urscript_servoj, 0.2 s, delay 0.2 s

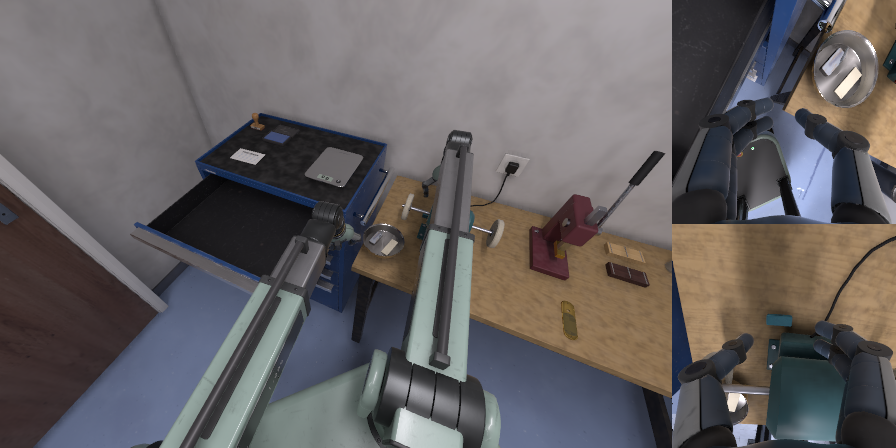R joints 40 92 271 -1 -85 85, 596 -639 942, 7 -9 -99, -57 -82 3, 68, tips 0 -43 146, 12 42 147, -12 42 147. L joints -40 90 85 3 -67 111, 506 -226 946, 28 -30 -91, -34 -92 20, 24, tips 0 21 145, 12 -20 146, -12 -20 146. Torso joints 657. Camera 34 -28 1625, 62 -22 -75, -34 -94 0
servoj([0.7008, 1.5980, 0.271, -0.0228, -1.4830, 1.4801]) # right
rq_move(118) # right
set_thumb([0.000, -0.043, 0.146]) # right
set_index([0.012, 0.042, 0.147]) # right
set_middle([-0.012, 0.042, 0.147]) # right
servoj([-0.6927, 1.5770, 0.085, 0.0560, -1.1614, 1.9400]) # left
rq_move(207) # left
set_thumb([0.000, 0.021, 0.145]) # left
set_index([0.012, -0.020, 0.146]) # left
set_middle([-0.012, -0.020, 0.146]) # left
set_torso([0.657])

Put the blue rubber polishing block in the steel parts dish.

servoj([0.7001, 1.5580, 0.271, -0.0240, -1.4449, 1.4819]) # right
rq_move(117) # right
servoj([-0.7157, 1.5403, 0.103, 0.0474, -1.1933, 2.0199]) # left
rq_move(206) # left
